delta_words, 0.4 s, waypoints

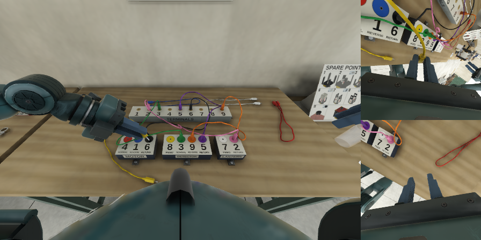R 413 218 216, -23 94 27, 75 0 66, 30. L -116 274 216, 68 72 14, 70 -69 20, 14. Base. Head 0 46. Camera 434, 0 72 70, 100 0 0

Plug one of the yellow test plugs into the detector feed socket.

R right 0 L right 22 up 16 away 30 tipaway 19 cw 18 tipleft 4 close 13 B500500500 E501500
